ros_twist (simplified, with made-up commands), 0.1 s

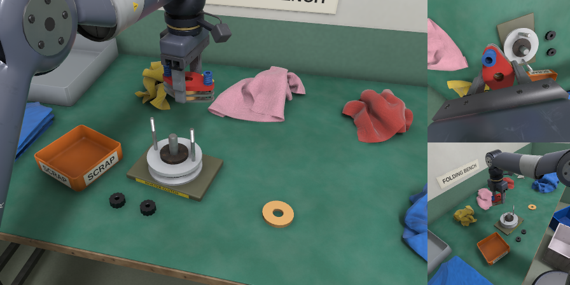R 646 -92 160, -1 0 -100, -99 13 1, 58. Camera 37 -313 559, 74 21 -64, 27 -96 0

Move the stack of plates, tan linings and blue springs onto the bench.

twist: {linear: {x: 0.130, y: -0.016, z: -0.138}, angular: {x: 0.00, y: 0.00, z: 0.00}}
gripper: {position: 0.048}
